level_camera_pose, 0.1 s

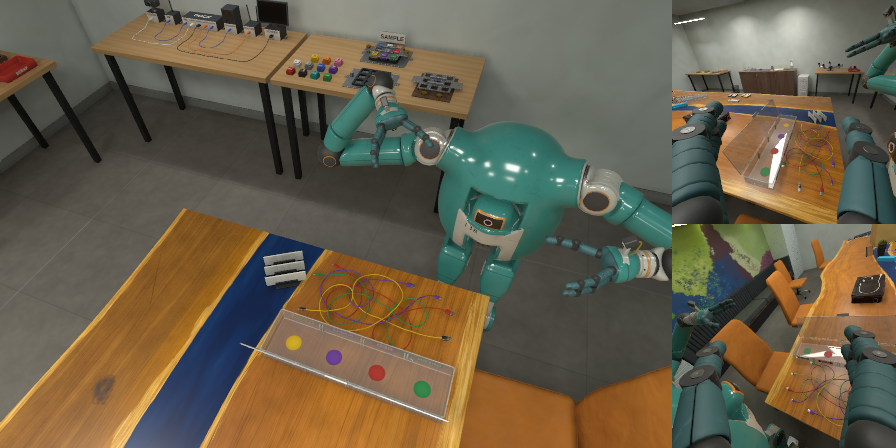R 141 715 875, 18 29 -94, -95 30 -9, 126, tips 0 -75 146, 12 74 147, -12 74 147. L 466 782 555, -99 7 9, 10 11 99, 126, tips 0 75 145, 12 -74 147, -12 -74 147. Base. Camera 2017, -3 75 66, 100 4 0
R535679469518529406405530491126t500500500i500500500m500500500 L617695389401507509510511599126t500500500i500500500m500500500 B500500500

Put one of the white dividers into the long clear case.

R535679469518529406405529491126 B499471526
